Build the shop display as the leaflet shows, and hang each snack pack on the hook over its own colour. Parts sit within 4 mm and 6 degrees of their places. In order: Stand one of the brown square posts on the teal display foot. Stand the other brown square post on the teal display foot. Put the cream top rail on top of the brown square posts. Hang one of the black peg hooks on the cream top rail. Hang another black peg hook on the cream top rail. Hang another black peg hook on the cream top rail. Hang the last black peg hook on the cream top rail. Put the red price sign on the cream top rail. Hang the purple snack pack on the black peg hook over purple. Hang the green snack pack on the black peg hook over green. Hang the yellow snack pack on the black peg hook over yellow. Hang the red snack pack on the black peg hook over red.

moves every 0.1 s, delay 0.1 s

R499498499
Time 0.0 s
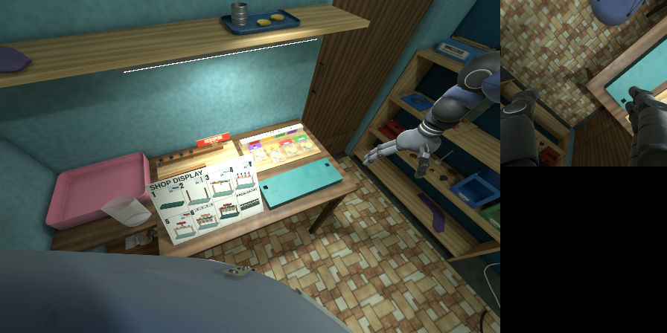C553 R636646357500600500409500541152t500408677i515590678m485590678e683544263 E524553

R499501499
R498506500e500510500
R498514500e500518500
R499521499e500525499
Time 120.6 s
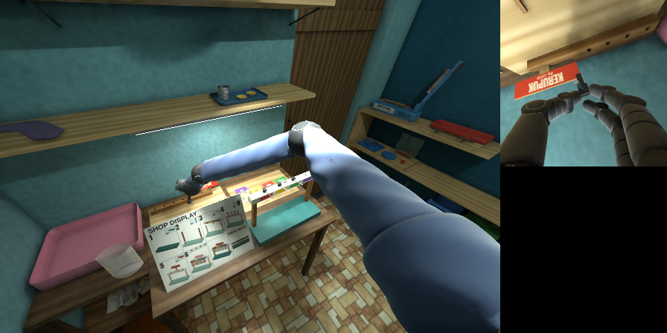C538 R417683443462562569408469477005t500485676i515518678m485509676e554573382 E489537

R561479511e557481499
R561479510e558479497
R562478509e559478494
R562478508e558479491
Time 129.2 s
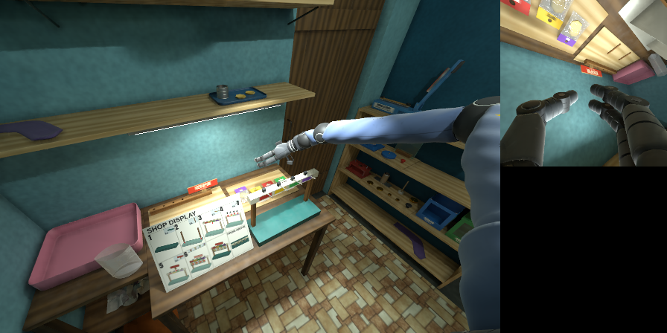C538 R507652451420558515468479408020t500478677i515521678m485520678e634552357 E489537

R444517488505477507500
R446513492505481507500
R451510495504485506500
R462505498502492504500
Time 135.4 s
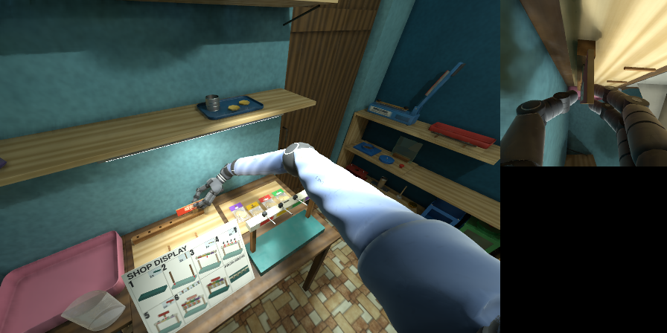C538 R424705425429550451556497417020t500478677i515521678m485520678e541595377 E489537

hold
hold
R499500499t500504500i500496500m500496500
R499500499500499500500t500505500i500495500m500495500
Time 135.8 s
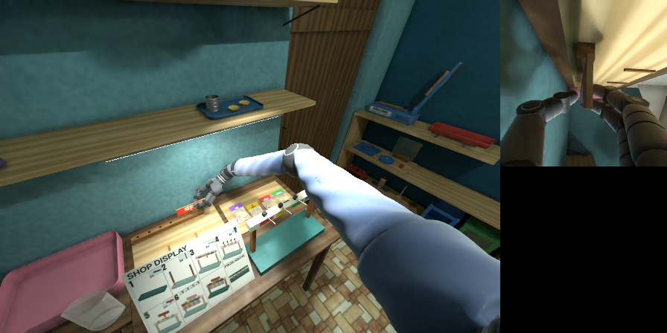C538 R424705425429550451555497417018t500479677i515520678m485519678e541595377 E489537

Rt500505500m500495500
Rt500505500i500495500m500495500
Rt500505500i500495500m500495500
Rt500505500i500495500m500495500
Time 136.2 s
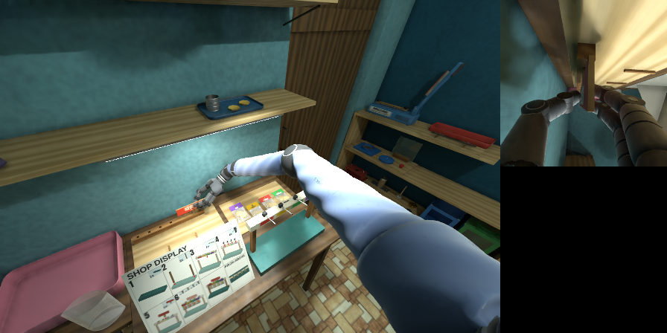C538 R424705425429550450556497417006t500485677i515514678m485513678e540596376 E489537

Rt500505500i500495500m500494500
Rt500502499i500499499m500498499
Rt500507496i500495497m500495497
Rt500512494i500492496m500491495
Rt500514493i500490496m500489495
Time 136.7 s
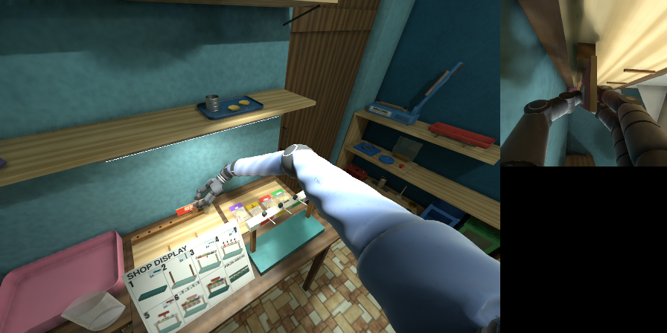C538 R424705425429550450556497417001t500488676i515512678m485511678e540596376 E489537

Rt500513494m500490496
hold
hold
R500492499
R500484499
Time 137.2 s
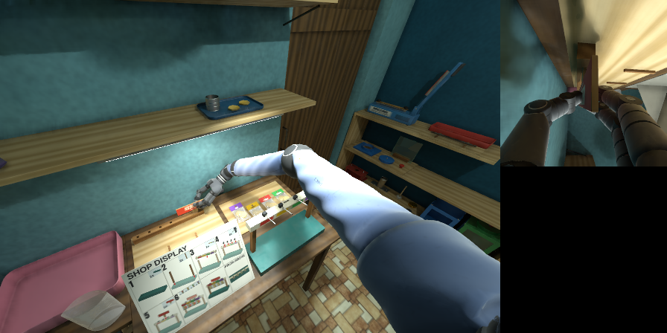C538 R424705425429550450556497417001t500488676i515512677m485511678e541595377 E489537

R500477499
R500476498
R506478496
R515483493
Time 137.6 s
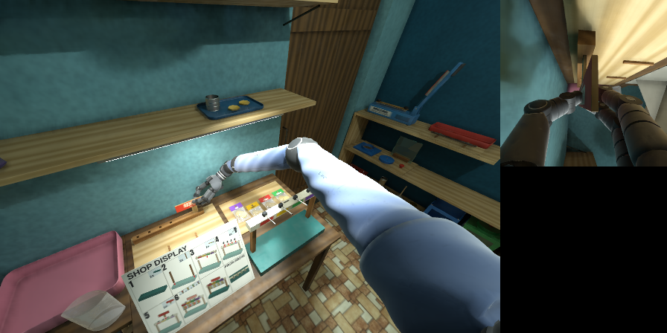C538 R424696425429550450556498417001t500488676i515512677m485511678e546587379 E489537

R530485490
R544485485e542477504
R554483480
R559481477
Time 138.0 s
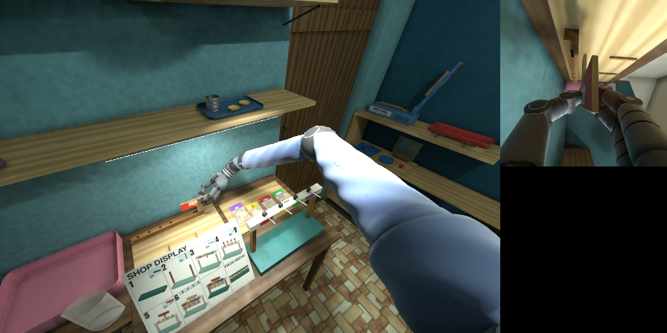C538 R439690420429550451556498417001t500488676i515512677m485511678e565575381 E489537

R559480475
R558477475e559481492
R556475474499499500500e562484486
R556472473e561484485
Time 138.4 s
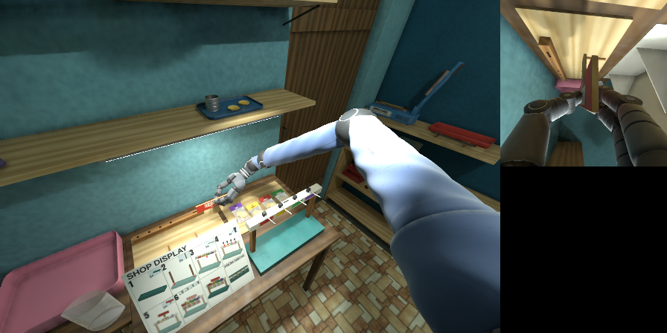C538 R463682411428550451555498417001t500488676i515512677m485511678e592564377 E489537

R553469472e557481482
R550465472e555480479
R547461473e553481476
R545457474499498500500e549480474
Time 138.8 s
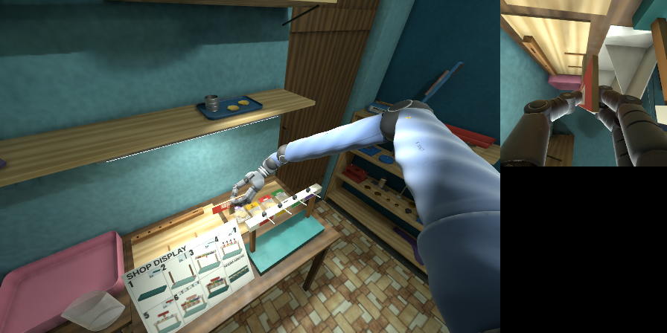C538 R485668399428550452555498417001t500488676i515512677m485511678e618554367 E489537

R542453475e546478473
R540450477e544480471
R539449482e538478471
R541449488e534476471
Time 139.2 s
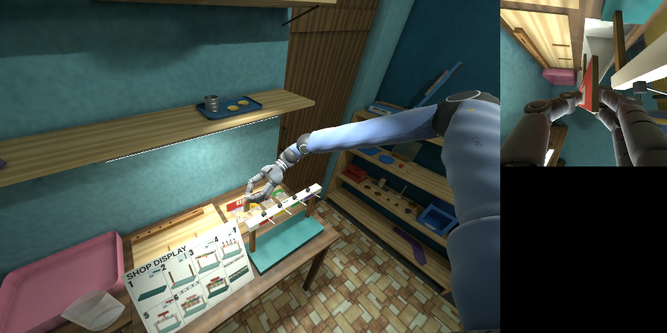C538 R503649390428550451555498417001t500488676i515512677m485511678e638545354 E489537

R546454496500498500500e530481472
R553462503e526488474
R557476508e521494479
R557488512e514497486
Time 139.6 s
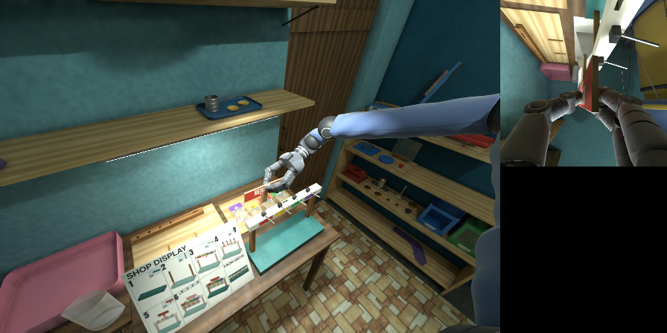C538 R524632389429550451556499417001t500488676i515512677m485511678e652539341 E489537

R547499512e507500494
R533507508e500504501
R518513504e496506506
R506516501
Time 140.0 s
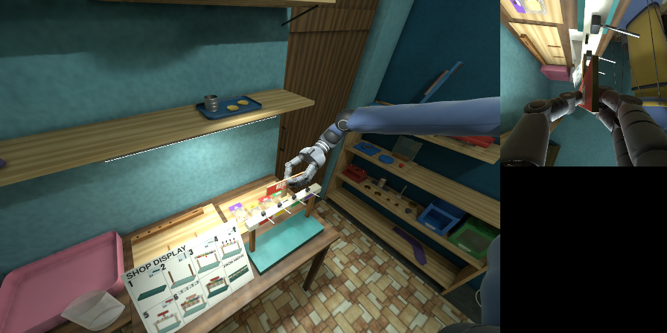C538 R542633394429550451556499417001t500488676i515512677m485511678e654541338 E489537

R500513499
R499507499
hold
R499500498
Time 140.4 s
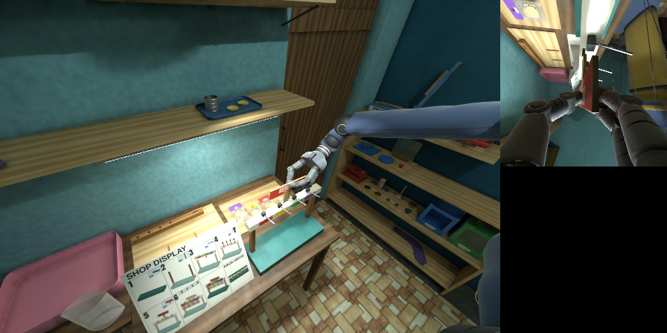C538 R543638394429550450557498418001t500488676i515512677m485511678e653542340 E489537

R499499498
hold
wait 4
R498498499
hold
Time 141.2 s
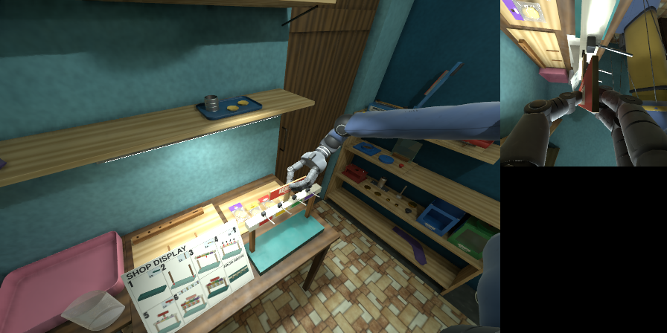C538 R543638394429550450557498418001t500488676i515512677m485511678e653542340 E489537

hold
R499499498
hold
R499499499500499500500
R498500500500497500500
R498501501500496499500
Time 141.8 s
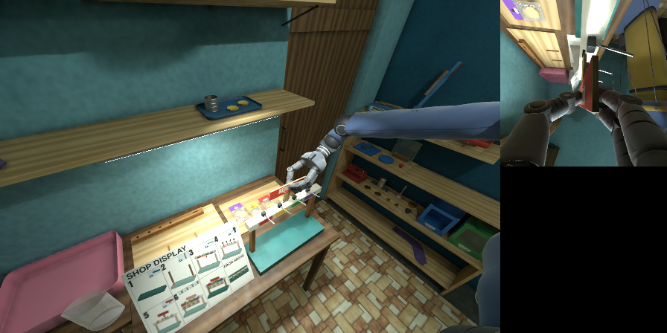C538 R543638394430550449558498418001t500488676i515512677m485511678e652541342 E489537

R498502500
R499503499
R500503498
R500503498
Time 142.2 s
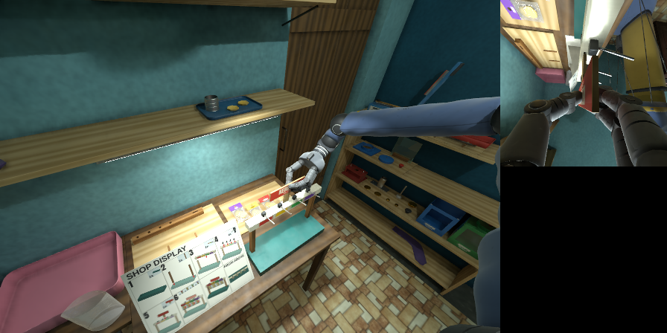C538 R543640394432550447560498420001t500488676i515512677m485511678e650541343 E489537

R499503498
R498504499
R498504499
R499504499
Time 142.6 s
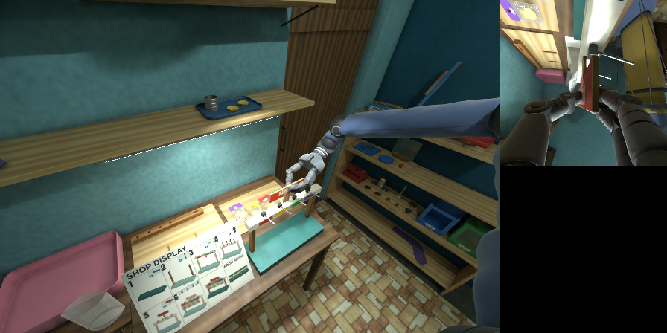C538 R543642395432550447560498420001t500488676i515512677m485511678e649542344 E489537

R499504498500500500500
R499504498
R499504499
R499504499
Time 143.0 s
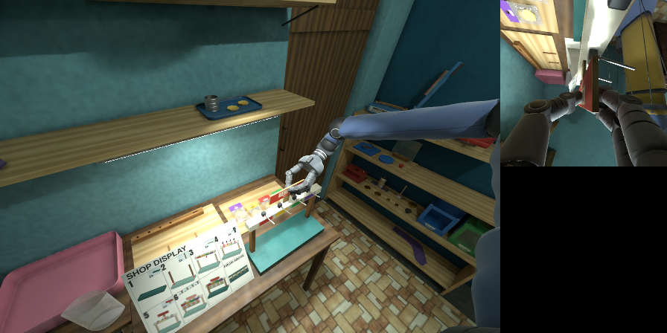C538 R543644394432550447560497420001t500488676i515512677m485511678e648543345 E489537

R499504498
R499504498
R499502499
R499501499
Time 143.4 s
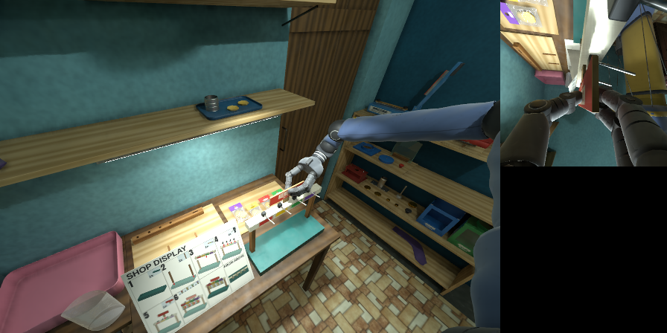C538 R543647394432550447560497420001t500488676i515512677m485511678e648544345 E489537

hold
R499498499
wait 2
R499499498
hold
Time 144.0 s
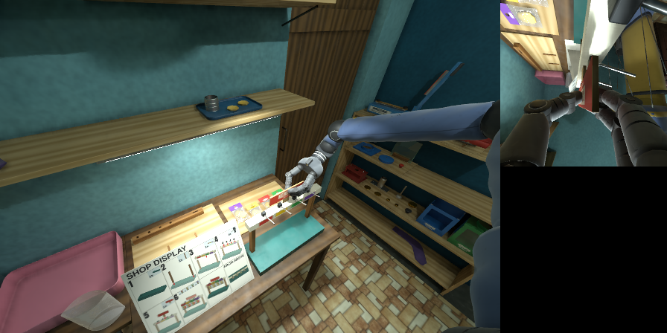C538 R543647395432550447560497420001t500488676i515512677m485511678e648544345 E489537

Rt500511495i500490496
Ri500491496
Rt500505498i500496498m500496498
R499498499t500499500i500501500m500501500
R499496499t500498500i500502500m500502500
R499494498t500497500i500503500m500503500
R498487498t500497500i500504500m500504500
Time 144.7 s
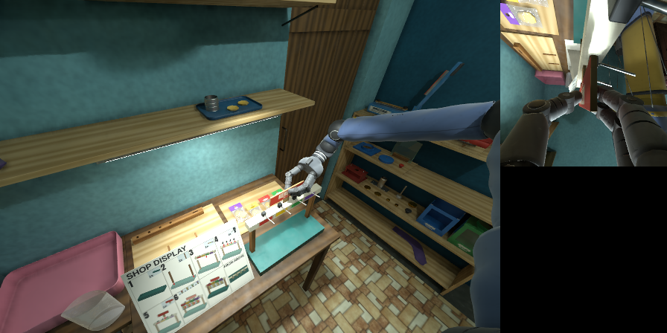C538 R543646395432550447560497420006t500486676i515514678m485513678e648543345 E489537

R498479498t500491500i500509500m500510500
R496475498t500483500i500517500m500517500
R492475497t500476500i500523500m500523500
R480478496501500501500t500473500i500527500m500527500
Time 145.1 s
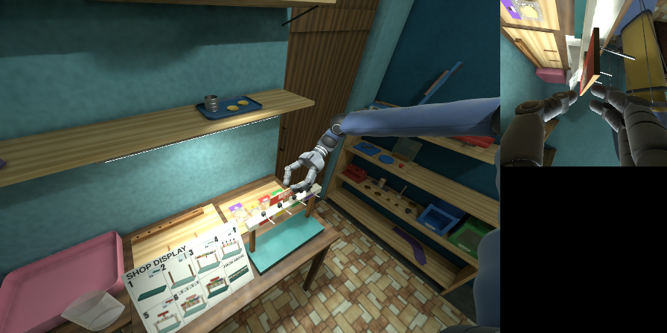C538 R541637394432550447560498420038t500469676i515530678m485529678e650540343 E489537

R466480494502500502500t500473500i500528500m500528500
R452484492504500503500t500473500i500528500m500528500
R443488491506500503500t500476500i500528500m500528500
R438496490509501503500t500475500i500523500m500527499e491512510
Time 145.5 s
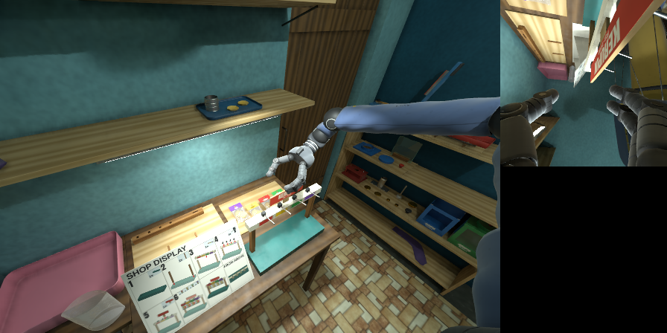C538 R523630392430551449561504421105t500436677i515564678m485563679e648543345 E489537

R437504490512502502500t500471499i500523500m500527499e489510511
R440515491516504498500t500481500e485506513
R443524492519506494500i500511500e481503515
R449533494519507491500t500497500i500506500
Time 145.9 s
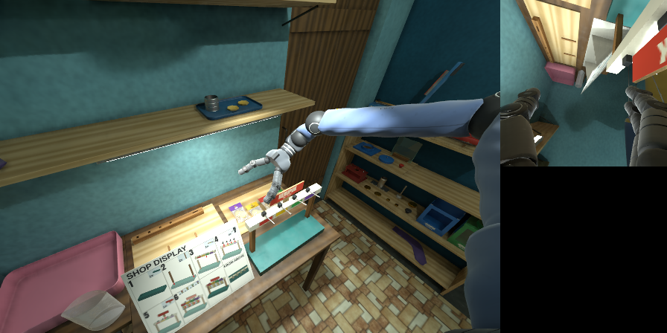C538 R498637389431563464558519421152t500410677i515587678m485590678e641545352 E489537

R455543496518507489500i500503500
R463548500516508486500
R470553503514509484500e457503528
R478557507512509481500e446500531
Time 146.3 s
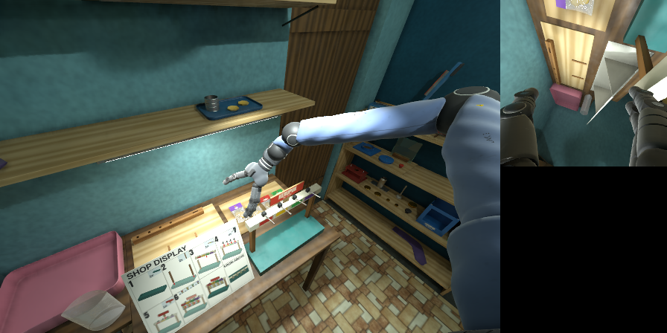C538 R482657390442580486555525420152t500408677i515590678m485590678e626546363 E489537

R484559510509508479500e438501532
R489557515507508478500e431504531
R494555518505507477500e430516528
R498554523503506477500e429525524
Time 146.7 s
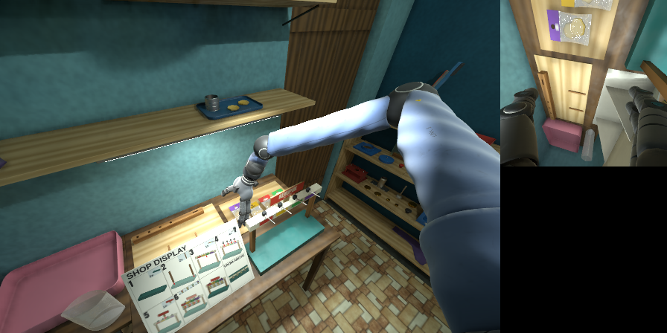C538 R478683397468595498553516417152t500408677i515590678m485590678e599549375 E489537

R501555527502505477500e425528520
R504551534502503479500e428523516
R506543541501501483500e434520511
R506532543500501489500
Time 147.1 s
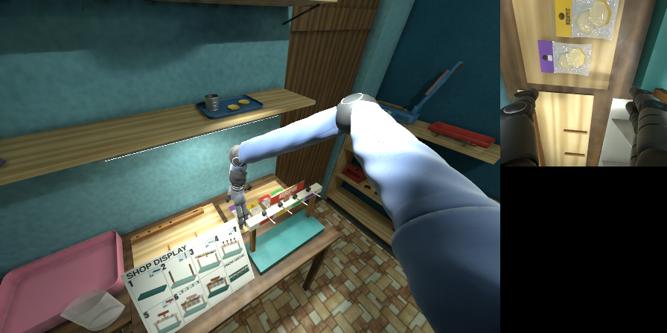C538 R480704410495600499552501415152t500408677i515590678m485590678e571558381 E489537

R505520541500501494500
R505511531
R502509517501500499500
R500508506
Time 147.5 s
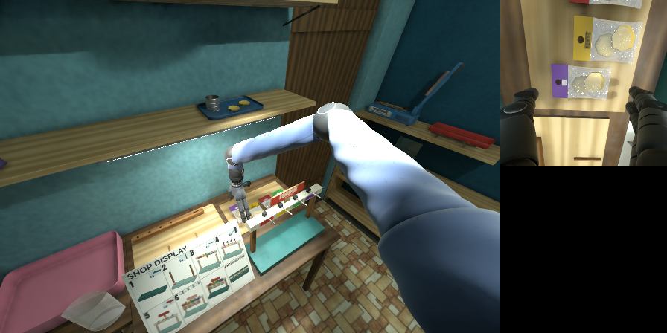C538 R482712423500600497551497414152t500408677i515590678m485590678e562564382 E489537

R499504502
R499501500
hold
hold
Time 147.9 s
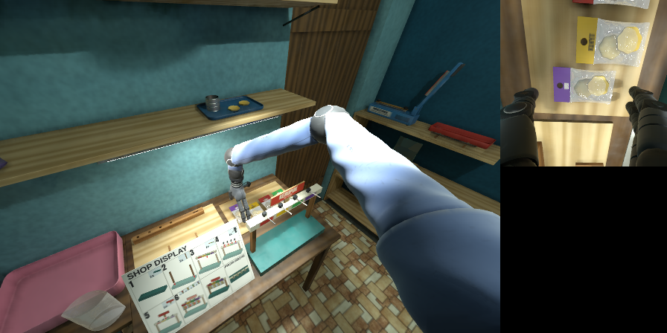C538 R482713424500600498551498414152t500408677i515590678m485590678e561565382 E489537

R500499499
hold
hold
R500499499
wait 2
R500500499t500501500i500499500m500498500
R499507497500500499500t500505500i500495500m500494500
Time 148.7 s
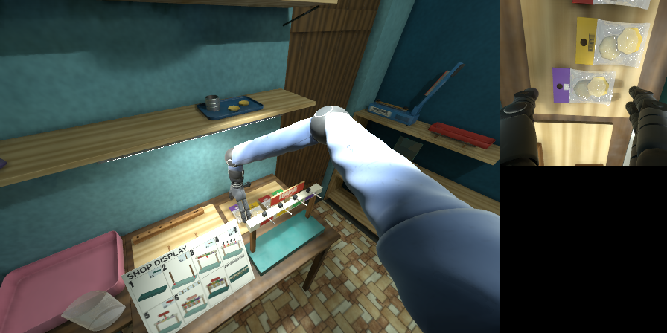C538 R482714424500600498551498414152t500408677i515590678m485590678e561565382 E489537

R497515496t500505500
R497520496t500504500i500496500m500495500
R499519498t500504500i500496500m500495500
R500511498t500504500i500496500m500495500
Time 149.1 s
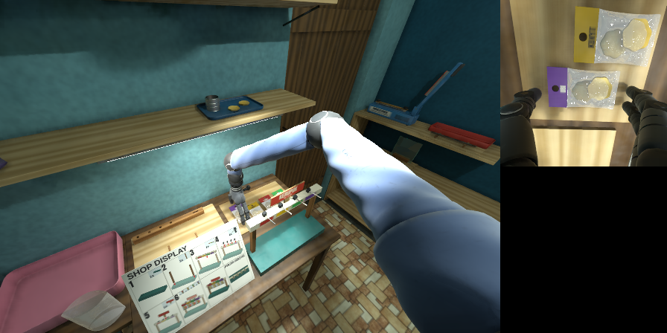C538 R482722423501600497551497414147t500414677i515584679m485582678e558571382 E489537

Ri500496500m500495500
Rt500503500i500497500m500495500
Rt500503500i500497500m500495500
Rt500503500i500497500m500495500
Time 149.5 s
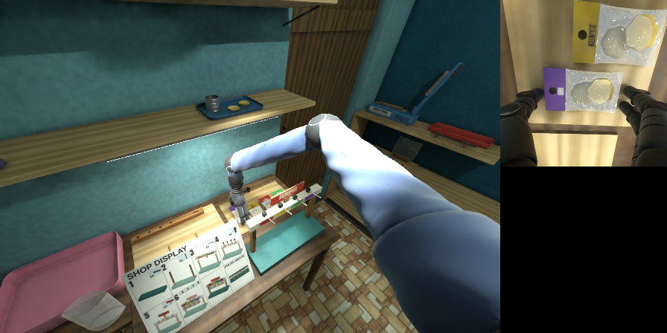C538 R482723423501600498551498414136t500418677i515579679m485576678e558571382 E489537

Rt500504500i500497499m500495500
Rt500504500i500497499m500495500
Rt500501500i500497500m500499500
Rt500498500i500495500
Ri500495500
Rt500499500
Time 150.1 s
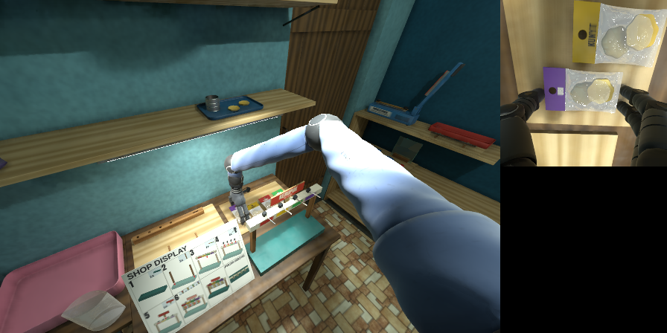C538 R482723423501600498551498414131t500419677i515572678m485573678e558571382 E489537

Rt500504500i500501500m500499500
Rt500508501i500499501m500496501
Rt500511502i500495501m500494501
Ri500493501m500493501
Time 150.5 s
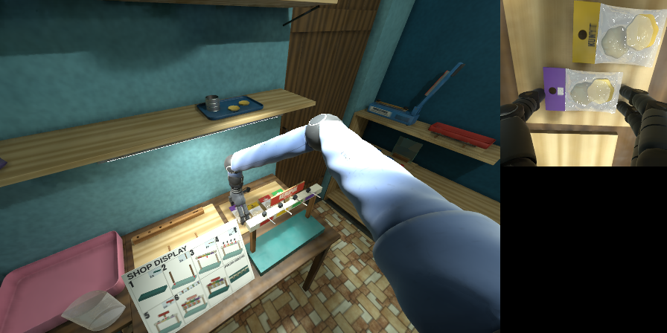C538 R482723423501600498551498414128t500422677i515573678m485572678e558571382 E489537

Rt500508501i500492501m500492501
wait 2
R499487499
R499474499501500500500e504484501
R502459498505500503500e522472501
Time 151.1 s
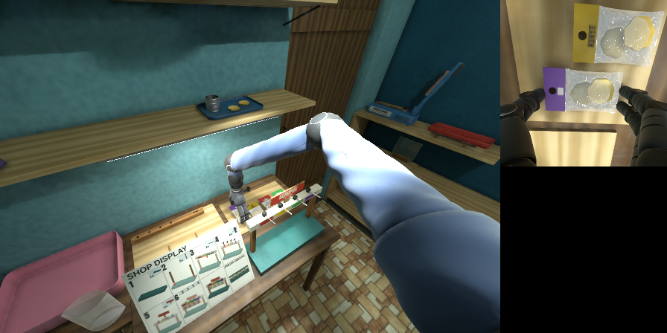C538 R482718423501600499551498414128t500422676i515572678m485572678e560568382 E489537

R506449495509500506500e542466499
R512442494513500509500
R516440493516499511500
R519439494518499512500e572468483
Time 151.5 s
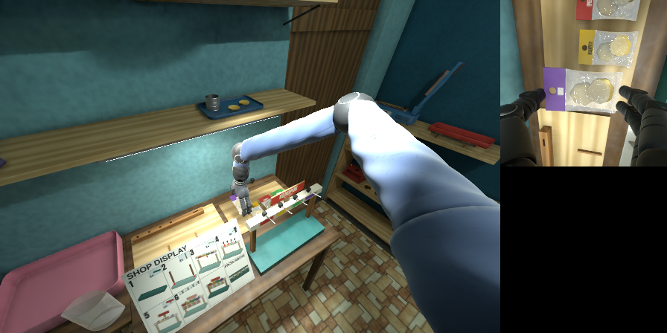C538 R486694422489598517551520416128t500422676i515572678m485572678e583552379 E489537

R521440493519500512500e572472478
R522442493519500513500e574482473
R524446493519500513500e576493468
R526448494519499513500e576498463
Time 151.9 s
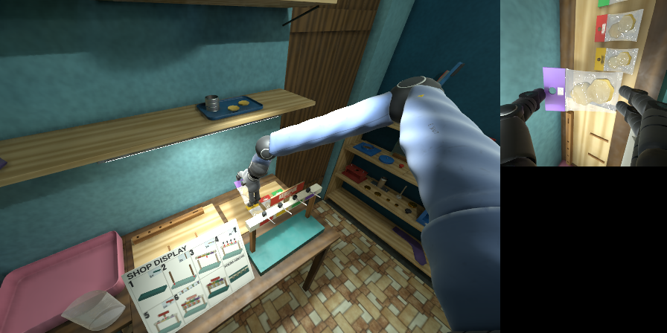C538 R495670421473586544544552427128t500422676i515572678m485572678e614542369 E489537

R526451494519499512500e572503460
R526454494518500512500e568505457
R527456495518500512500e567513453
R527457495519499512500e567523448
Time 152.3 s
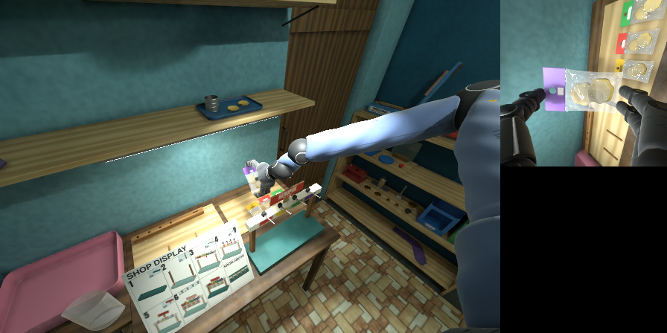C538 R506649420460565564533576444128t500422676i515572678m485572678e641543352 E489537

R530458494519499512500e564529444
R532457495519500512500e558531443
R536455495519500513500e554531440
R539454495520499513500e549531439
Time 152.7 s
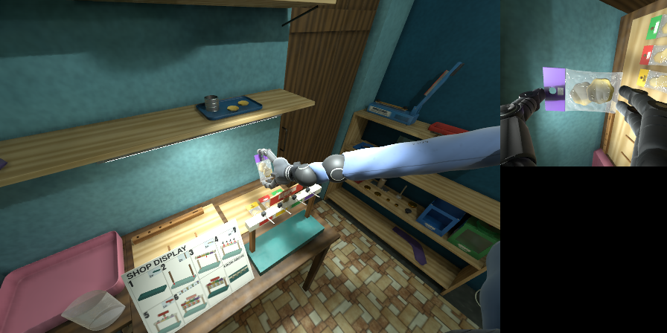C538 R519630418451540578520592466128t500422676i515572678m485572678e664553329 E489537

R543455494520499513500e542527440
R546457494519500512500e535520444
R547458493514500508500
R549460492509500505500
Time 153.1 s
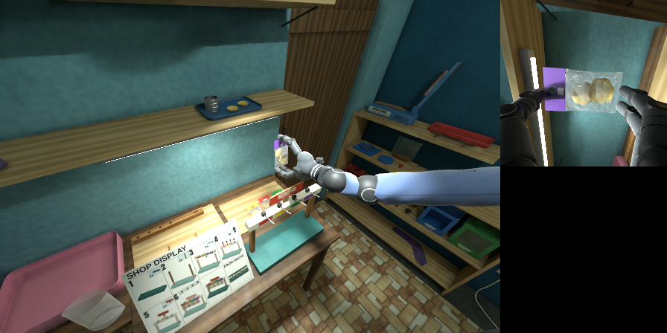C538 R538611416447513584506599488128t500422676i515572678m485572678e679560305 E489537

R551464490505499502500
R552468489
R555473487
R557480485
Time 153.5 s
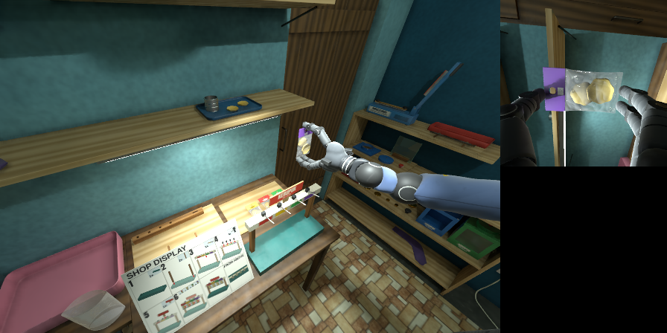C538 R561598412447509584504600492128t500422676i515572678m485572678e690562274 E489537

R558491481501500501500e512516422
R556502477e506516428
R550516474e503514434
R543529472e500509444
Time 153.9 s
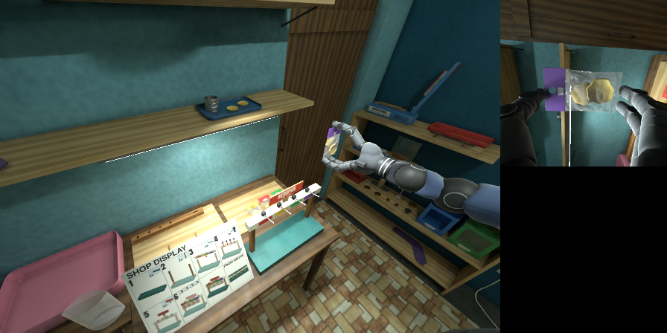C537 R585598403447508584504600493128t500422676i515572678m485572678e693568245 E489537

R534540471e498506456
R525548471501500500500e498504468
R513553472e499501484
R506557473e500501495
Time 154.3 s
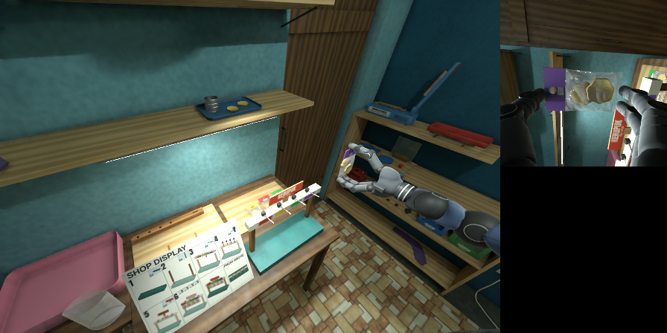C537 R596618391447507584504600494128t500422676i515572678m485572678e693570231 E489537

R499557475e500501510
R494555477e500502522
R492545483500500500500e501501526
R492532489e501498528
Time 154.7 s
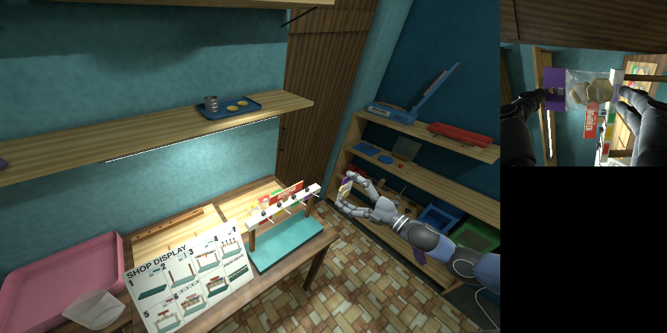C537 R595641382447507584503600494128t500422676i515572678m485572678e693571238 E489537

R491524492e500492538
R491522492500500500500e500486547
R491523493e497490552
R488526494
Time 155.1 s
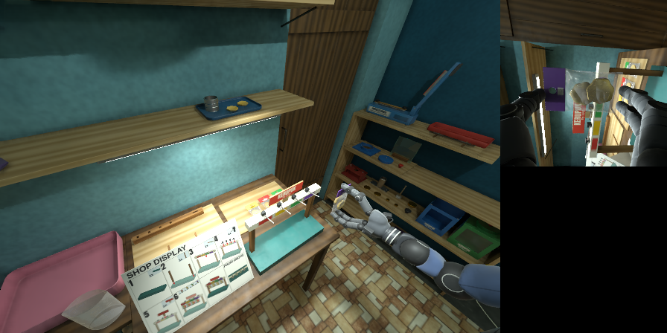C537 R592652379446507584503600494128t500422676i515572678m485572678e693566256 E489537

R484528495
R482530496
R480527502e484516560
R477523510e482522553
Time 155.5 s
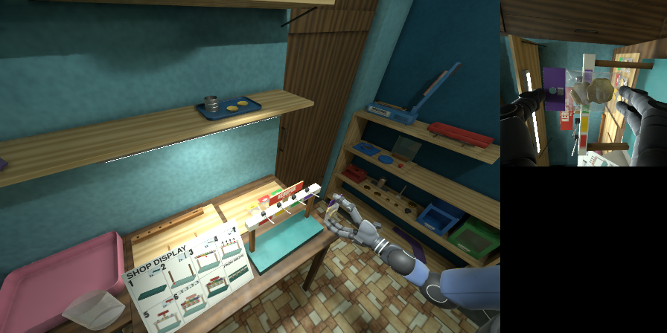C538 R585665378446507584503600494128t500422676i515572678m485572678e688569282 E489537

R477515515e486521536
R482507516e491515520
R489501512e496509507
R494498506e499505500
